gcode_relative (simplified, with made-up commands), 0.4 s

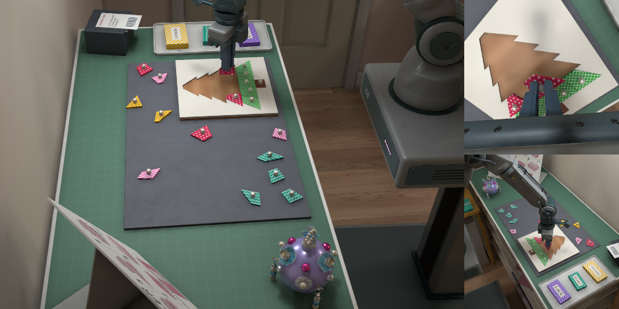R 500 -159 66, 0 0 -100, -56 -83 0, 8. Camera 600 1119 924, -7 -74 -67, -100 7 3

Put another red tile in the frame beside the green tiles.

G91 G1 X-7.2 Y-25.5 Z-8.5 A-0.3 B0.1 C1.2 S5.6
